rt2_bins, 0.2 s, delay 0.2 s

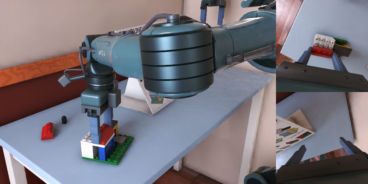R 538 -238 245, -1 1 -100, 0 -100 -1, 110. L 322 474 69, 1 1 -100, 54 -84 0, 62. Base. Camera -191 785 414, 71 -59 -37, -64 -77 0

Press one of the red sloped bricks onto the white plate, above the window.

0 128 128 128 128 128 128 0 128 128 128 128 128 128 86 128 128 128
